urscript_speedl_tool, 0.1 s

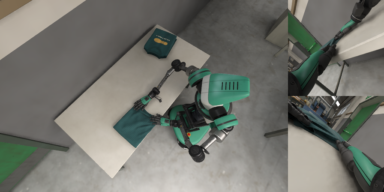R -16 1496 520, -39 87 -31, -69 -50 -53, 30, tips 56 104 74, 27 144 96, 5 154 102, -17 145 97, -40 122 85. L 146 1500 382, -49 87 11, 84 50 -20, 30, tips 55 -104 74, 26 -144 97, 4 -154 102, -18 -145 97, -40 -123 85. Base. Camera 2248, 0 92 40, 100 0 0

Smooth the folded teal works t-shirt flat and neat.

speedl(in_tool([0.000, -0.007, 0.012, 0.00, 0.00, 0.00]), a=5) # right
rq_move(176) # right
set_thumb([0.000, 0.000, 0.000]) # right
set_index([0.000, 0.000, 0.000]) # right
set_middle([0.000, 0.000, 0.000]) # right
set_ring([0.000, 0.000, 0.000]) # right
set_little([0.000, 0.000, 0.000]) # right
speedl(in_tool([-0.002, 0.009, 0.020, 0.00, 0.00, 0.00]), a=5) # left
rq_move(176) # left
set_thumb([0.000, 0.000, 0.000]) # left
set_index([0.000, 0.000, 0.000]) # left
set_middle([0.000, 0.000, 0.000]) # left
set_ring([0.000, 0.000, 0.000]) # left
set_little([0.000, 0.000, 0.000]) # left
set_base([0.000, 0.000, 0.00])
